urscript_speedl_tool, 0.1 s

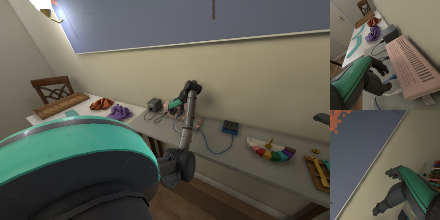R 317 148 158, -7 -16 98, 100 -4 6, 96, tips 15 -12 123, 21 106 124, 4 106 125, -13 107 122, -28 104 102. L 28 407 578, 5 99 10, 90 0 -44, 25, tips 15 -27 125, 24 -67 125, 6 -67 126, -10 -40 66, -21 -39 59. Base. Head 56 28. Camera 1301, -6 54 84, 99 12 0

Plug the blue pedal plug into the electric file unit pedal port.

speedl(in_tool([0.000, 0.000, 0.000, 0.00, 0.00, 0.00]), a=5) # right
rq_move(0) # right
set_thumb([0.000, 0.000, 0.000]) # right
set_index([0.000, 0.000, 0.000]) # right
set_middle([0.000, 0.000, 0.000]) # right
set_ring([0.000, 0.000, 0.000]) # right
set_little([0.000, 0.000, 0.000]) # right
speedl(in_tool([-0.099, 0.065, -0.091, -0.02, 0.57, 0.07]), a=5) # left
rq_move(186) # left
set_thumb([0.000, 0.000, 0.000]) # left
set_index([0.000, 0.000, 0.000]) # left
set_middle([0.000, 0.000, 0.000]) # left
set_ring([0.000, 0.000, 0.000]) # left
set_little([0.000, 0.000, 0.000]) # left
set_base([0.000, 0.000, 0.00])
set_head([0.00, 0.00])
